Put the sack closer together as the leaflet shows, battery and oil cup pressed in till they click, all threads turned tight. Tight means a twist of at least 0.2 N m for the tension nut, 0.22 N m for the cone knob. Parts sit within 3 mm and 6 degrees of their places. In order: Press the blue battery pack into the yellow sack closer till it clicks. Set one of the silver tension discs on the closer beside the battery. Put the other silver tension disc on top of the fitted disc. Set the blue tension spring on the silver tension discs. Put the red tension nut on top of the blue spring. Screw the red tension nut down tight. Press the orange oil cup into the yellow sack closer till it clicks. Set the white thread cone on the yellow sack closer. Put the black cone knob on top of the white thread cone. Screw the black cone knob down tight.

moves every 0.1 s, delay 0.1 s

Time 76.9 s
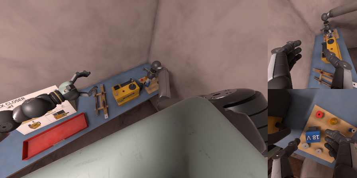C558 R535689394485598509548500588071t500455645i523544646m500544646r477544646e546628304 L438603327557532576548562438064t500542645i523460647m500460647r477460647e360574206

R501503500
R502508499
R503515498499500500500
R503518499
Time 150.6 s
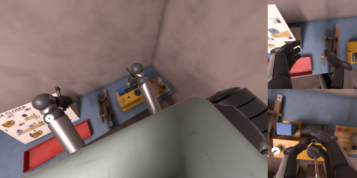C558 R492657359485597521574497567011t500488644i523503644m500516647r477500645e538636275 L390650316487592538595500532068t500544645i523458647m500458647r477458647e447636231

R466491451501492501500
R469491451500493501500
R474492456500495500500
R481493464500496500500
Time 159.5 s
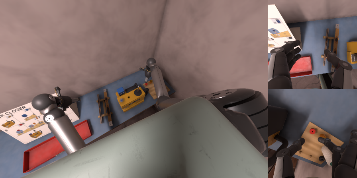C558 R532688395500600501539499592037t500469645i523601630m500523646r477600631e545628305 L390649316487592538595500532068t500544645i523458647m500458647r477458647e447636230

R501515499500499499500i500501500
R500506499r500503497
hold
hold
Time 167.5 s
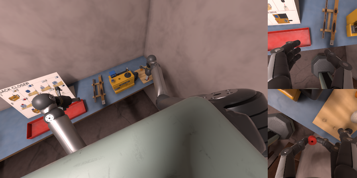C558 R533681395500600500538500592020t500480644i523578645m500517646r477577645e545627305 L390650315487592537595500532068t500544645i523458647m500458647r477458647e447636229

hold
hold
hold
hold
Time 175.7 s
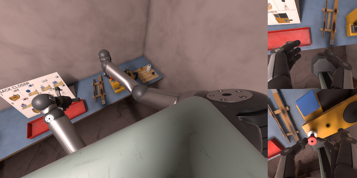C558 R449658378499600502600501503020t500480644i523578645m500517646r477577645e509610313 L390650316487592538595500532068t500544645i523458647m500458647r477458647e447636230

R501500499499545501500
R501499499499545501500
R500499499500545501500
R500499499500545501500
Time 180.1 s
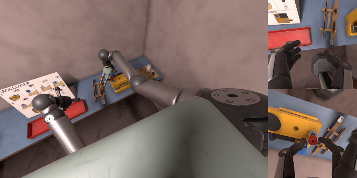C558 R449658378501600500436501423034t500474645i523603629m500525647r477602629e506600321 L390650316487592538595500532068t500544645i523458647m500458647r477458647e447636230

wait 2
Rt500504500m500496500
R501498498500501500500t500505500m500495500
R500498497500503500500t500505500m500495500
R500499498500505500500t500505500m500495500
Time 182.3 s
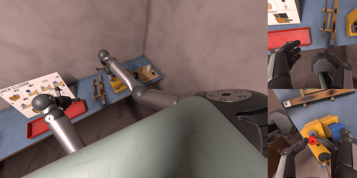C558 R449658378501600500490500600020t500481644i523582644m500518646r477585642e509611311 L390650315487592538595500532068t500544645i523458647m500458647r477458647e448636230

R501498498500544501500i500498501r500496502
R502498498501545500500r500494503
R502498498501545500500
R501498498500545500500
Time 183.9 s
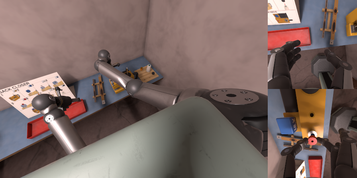C558 R449658378500600501547501412020t500480645i523580645m500518646r477577645e501602316 L390650316487592538595500532068t500544645i523458647m500458647r477458647e447636230

R500497499500538500500
R500498499501529500500
R500497499501518500500
R500497499500507500500
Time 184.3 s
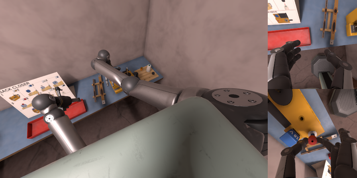C558 R449658378501600501496501400020t500480645i523580645m500518646r477577645e496596316 L390650316487592538595500532068t500544645i523458647m500458647r477458647e447636230

hold
hold
R501499499500500500500
hold
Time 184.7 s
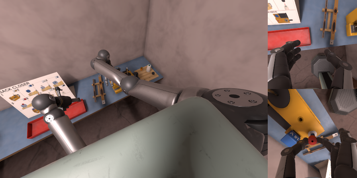C558 R449658378501600501492501400020t500480645i523580645m500518646r477577645e495595316 L390650316487592538595500532068t500544645i523458647m500458647r477458647e447636230

hold
hold
R502499499500500500500
hold
R501499499
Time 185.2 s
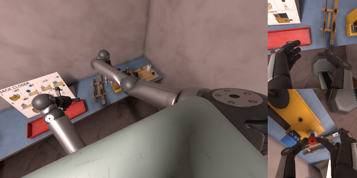C558 R449658378501600501490501400020t500480645i523580645m500518646r477577645e495595316 L390650316487592538595500532068t500544645i523458647m500458647r477458647e447636230

hold
Rt500509497m500485495
R501498499500498500500t500504499m500493498
R500497499500496500500t500499500m500500501
R500497499500486500500m500501500
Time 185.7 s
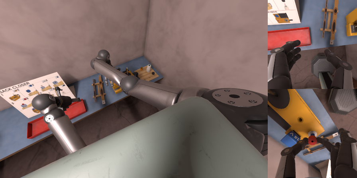C558 R449658378501600501491501400020t500480645i523580645m500518646r477577645e495594316 L390650316487592538595500532068t500544645i523458647m500458647r477458647e447636230

R500498499500472500500t500499500
R501499499500459500500t500499500m500500499
R502499499500449500500t500498500m500501499e516518500
R503499499499445500500t500495500i500504498m500504499r500505498
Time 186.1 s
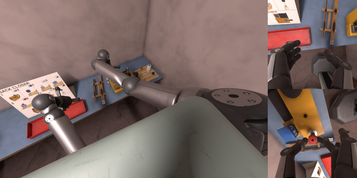C558 R449658378501600501530500405025t500479645i523580645m500521647r477577645e498597316 L390650316487592538595500532068t500544645i523458647m500458647r477458647e448636230

R503499499499444500500i500513492r500515492
R502498499500444500500i500517489m500503500r500517491
R501499498500444500500i500516489r500515490
R501499498500444499500i500511492r500511492
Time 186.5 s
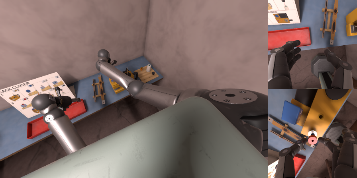C558 R449657378501600500592499460033t500474645i523590639m500524646r477590639e504605315 L390649316487592538595500532068t500544645i523458647m500458647r477458647e447636230

R501499499499445499500i500507494r500508493
R501499499499444500500
R501499499499445500500r500502498
R501499499500444500500i500502499r500504496
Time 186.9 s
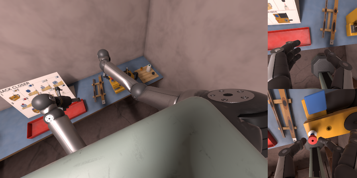C558 R449657378501600500590499543033t500474645i523601630m500525646r477599632e508609314 L390650316487592538595500532068t500544645i523458647m500458647r477458647e447636230

R501499499500444500500r500504496
R501499499499444500500
R501499499499443500500
R501499499500445500500
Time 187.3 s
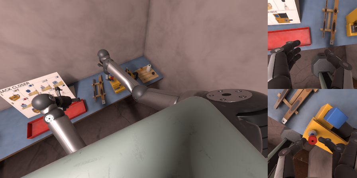C558 R449657378501600500525499597034t500474645i523603629m500525646r477599633e509611312 L390650316487592538595500532068t500544645i523458647m500458647r477458647e447636230

R501499499500444500500
R501499499499444499500r500504496
R501499499499444499500
R501499499500444500500
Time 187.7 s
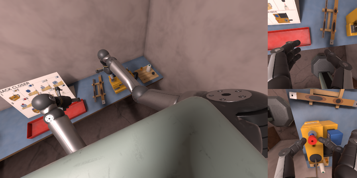C558 R449657378501600501444500583034t500474645i523603629m500525646r477598633e509611312 L390650316487592538595500532068t500544645i523458647m500458647r477458647e447636230

R501499499500445500500
R501499499499445499500r500504496
R501499499499444499500e495486512
R501499499499444500500
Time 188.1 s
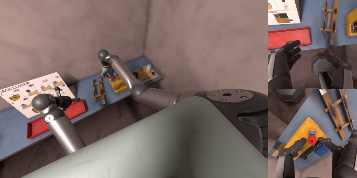C558 R449657378501600501401501511034t500474645i523603629m500525646r477598633e507609313 L390650316487592538595500532068t500544645i523458647m500458647r477458647e447636230

R501499499499444500500
R501499499500445500500r500506494
R501498499500445500500
R501498498499444499500r500504496
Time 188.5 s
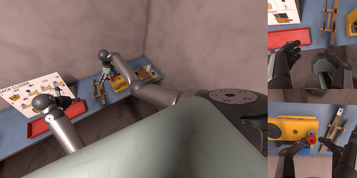C558 R449657378500600501426501432034t500474645i523603629m500525646r477598633e506603318 L390650316487592538595500532068t500544645i523458647m500458647r477458647e447636230

R501499499499443499500r500504496
R502499499499444500500
R503498499499445500500r500504496e503488511
R502498498500455500500e501496503
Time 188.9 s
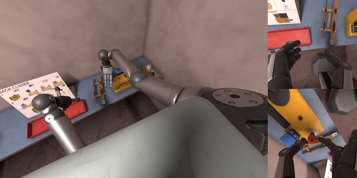C558 R448658378500600500504500400034t500474645i523603629m500525646r477598633e506594326 L390650316487592538595500532068t500544645i523458647m500458647r477458647e448636230

R501499497500469500500e501500501
R502499498500482500500
Rr500504496
hold
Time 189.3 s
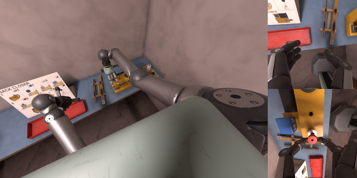C558 R449658378500600500553500415034t500474645i523603629m500525646r477598633e506594326 L390650316487592538595500532068t500544645i523458647m500458647r477458647e447636230

R501498499
hold
Rr500504496
hold
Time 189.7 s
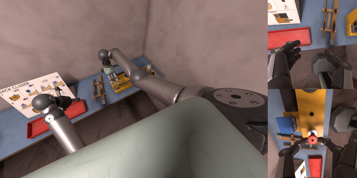C558 R448657378500600500553500415034t500474645i523603629m500525646r477598633e506594326 L390650316487592538595500532068t500544645i523458647m500458647r477458647e447636230

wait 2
Rt500501500r500505496
R503499498t500505500m500497501
R504500498500501500500m500496501
R504500498500503500500t500505500m500496500
R503499499500506500500t500505500m500494500
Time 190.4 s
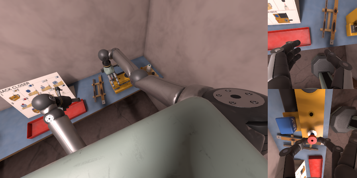C558 R449658378500600500553500415029t500477645i523603629m500523647r477601631e506594326 L390650316487592538595500532068t500544645i523458647m500458647r477458647e447636230

R502498498500516500500t500501500m500494500
R502498498500528500500m500495500
R501499498500537500500t500503499m500497499
R501499498501542500500t500508497i500498502m500492496r500499500
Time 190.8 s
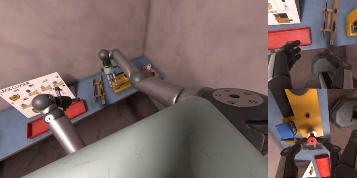C558 R449658378500600500530499405023t500478646i523603629m500519647r477602630e506596324 L390650315487592538595500532068t500544645i523458647m500458647r477458647e448636230

R501499499501544500500t500512496i500494505m500486494r500496503
R501499499500545500500t500513496i500494505m500484494r500493506
R502498498500545500500t500512496i500494505r500494505
R501498498501544500500i500494505r500496503
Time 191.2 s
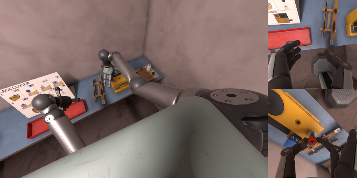C558 R449658378501600499464500407021t500480645i523598633m500518646r477595636e506602319 L390650316487592538595500532068t500544645i523458647m500458647r477458647e447636230

R501498498501544500500i500494505m500484494r500496503
R502498499501544500500i500493505
R502498499501544500500
R502498499500545500500
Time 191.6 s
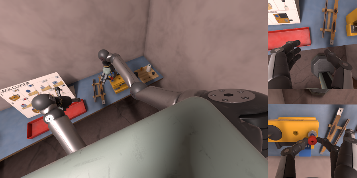C558 R449658378501600499414501450021t500480645i523592638m500518646r477591639e507607314 L390650315487592538595500532068t500544645i523458647m500458647r477458647e448636230

R502498499500545500500
R502498499501544500500i500498501r500499501
R502498499501544500500
R502498499500545500500
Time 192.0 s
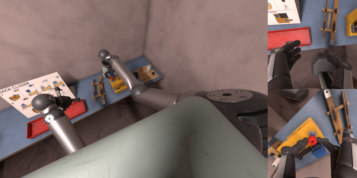C558 R449658378501600499401501516021t500480645i523588640m500518647r477589640e508610312 L390650315487592538595500532068t500544645i523458647m500458647r477458647e448636230

R502498499500545500500i500497502
R502498499500544500500
R502498499500544500500
R502498499501544500500
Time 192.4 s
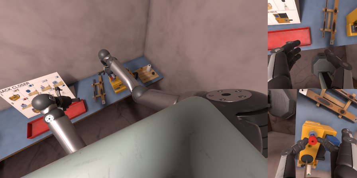C558 R449658378500600498434501575021t500481645i523586642m500519647r477589640e509611311 L390650315487592538595500532068t500544645i523458647m500458647r477458647e448636230

R502498499501545500500i500501499
R502498499500545500500
R502498500500545500500
R502498500500545500500i500498501
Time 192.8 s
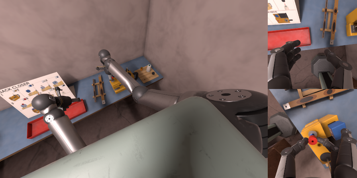C558 R449658378499600499496501600021t500481645i523585642m500519647r477589640e509612311 L390650315487592538595500532068t500544645i523458647m500458647r477458647e448636230

R502498499500544500500
R502498499500545500500
R501497499500544500500i500497501
R501497499500545500500
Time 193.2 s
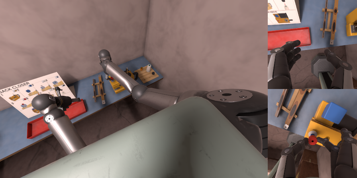C558 R449658378499600500561501579021t500481645i523584643m500519647r477589640e509610312 L390650315487592538595500532068t500544645i523458647m500458647r477458647e448636230

R502498499500544500500
R502498499500544500500i500497501m500482493
R501497499500544500500
R501497499500545500500
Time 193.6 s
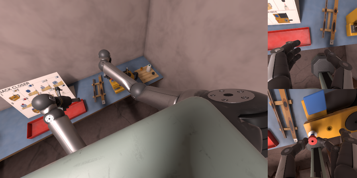C558 R449658378499600500597501523021t500480645i523580644m500518647r477589640e506607314 L390650315487592538595500532068t500544645i523458647m500458647r477458647e448636230

R501497499500544500500
R501497498500544500500
R501497498500545500500
R501497499500545500500
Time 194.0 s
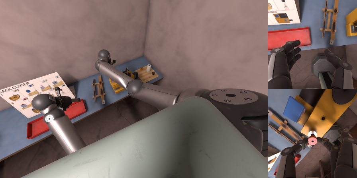C558 R449658378500600500590500456021t500480645i523579644m500518647r477589640e502602315 L390650315487592538595500532068t500544645i523458647m500458647r477458647e448636230

R501497499500544500500
R501497498501544500500
R500497498501538500500
R500497499500529500500
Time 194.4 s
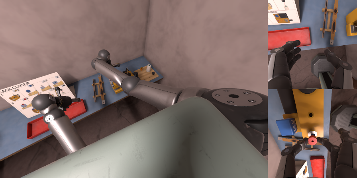C558 R449658378500600501541500409021t500480645i523579644m500518647r477589640e495595316 L390650315487592538595500532068t500544645i523458647m500458647r477458647e447636230

R501497499500517500500
hold
R500497499500500500500t500509497i500499501m500484494
hold
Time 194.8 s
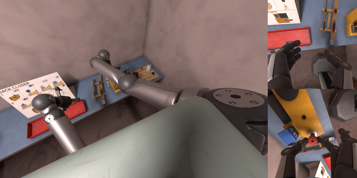C558 R449658378501600500514500401021t500480645i523579644m500518647r477589640e493592315 L390650316487592538595500532068t500544645i523458647m500458647r477458647e447636230

R502499498500500500500t500510496m500483493
hold
R501498499
hold
hold
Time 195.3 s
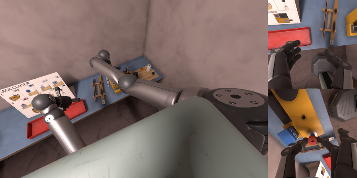C558 R449658378501600500513500401020t500480645i523578645m500518646r477589640e493592316 L390650316487592538595500532068t500544645i523458647m500458647r477458647e447636230

R502499498
hold
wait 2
R501497499500499500500t500506498m500490497
R500497499500496500500t500501500m500498500e503503501
